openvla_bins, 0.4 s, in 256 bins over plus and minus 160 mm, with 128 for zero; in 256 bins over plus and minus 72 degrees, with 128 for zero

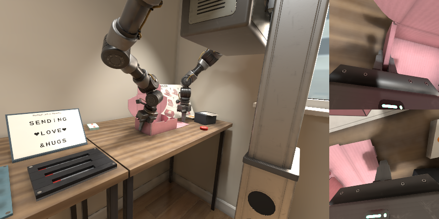R 139 84 1128, -4 98 19, 71 -11 70, 0. L -131 107 874, -38 79 48, 70 -9 71, 9. Base. Camera 299, 5 -98 -19

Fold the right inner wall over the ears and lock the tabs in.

127 122 126 128 128 128 0 128 128 128 128 128 128 15 128 128 128
